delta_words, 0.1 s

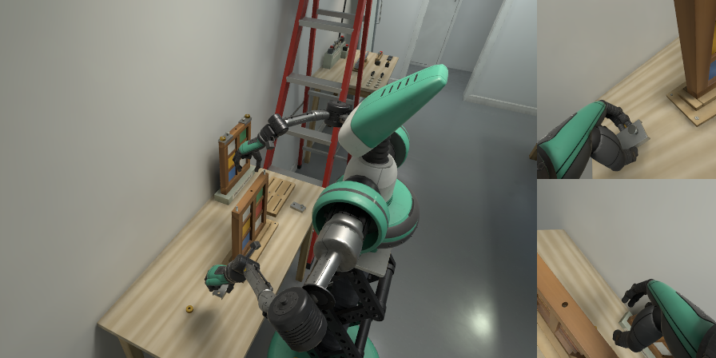R -37 810 1083, 0 100 -1, -100 0 10, 49, tips 15 15 125, 24 79 126, 6 79 125, -10 40 66, -22 39 60. L -104 1019 687, 3 100 2, 91 -2 -42, 32, tips 14 -22 124, 23 -69 125, 6 -69 124, -10 -43 56, -22 -41 51. Base. Camera 1158, 3 62 78, 100 -5 0

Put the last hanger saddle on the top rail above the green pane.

R right 9 down 19 away 38 ccw 10t500500500i500499500m500500500r500500499l500500499 L left 15 up 41 away 28 tipaway 1 tipright 1 close 15t502480495i499510497m500508497r500500500l501501501 B500500500
